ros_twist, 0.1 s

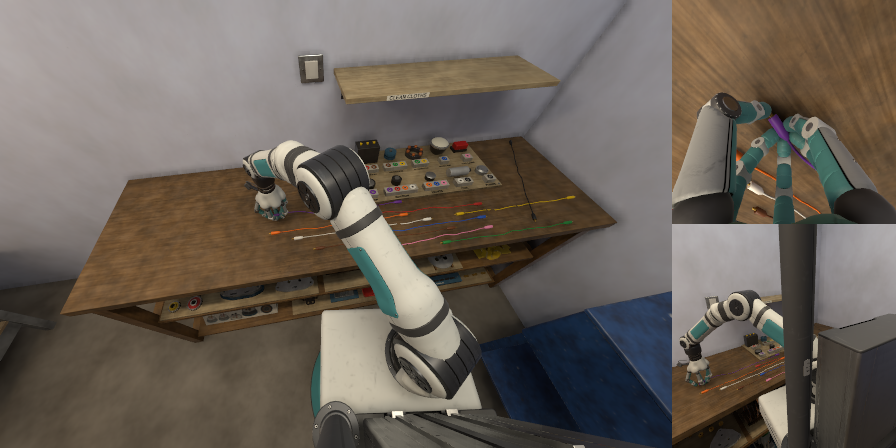R 571 403 17, 1 -3 -100, 13 -99 3, 29, tips 0 -38 145, 12 -4 148, 8 12 147, -9 12 147, -12 -4 148. Base. Camera 15 187 723, 58 -2 -81, -3 -100 0

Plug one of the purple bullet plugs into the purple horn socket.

twist: {linear: {x: 0.000, y: 0.000, z: 0.000}, angular: {x: 0.00, y: 0.00, z: 0.00}}
gripper: {position: 0.027}
thumb: {thumb_x: 0.000, thumb_y: 0.010, thumb_z: 0.013}
index: {index_x: -0.015, index_y: 0.005, index_z: 0.003}
middle: {middle_x: 0.000, middle_y: 0.000, middle_z: 0.000}
ring: {ring_x: 0.006, ring_y: -0.014, ring_z: 0.006}
little: {little_x: 0.007, little_y: 0.014, little_z: 0.011}
cmd_vel: {linear: {x: 0.000, y: 0.000}, angular: {z: 0.00}}
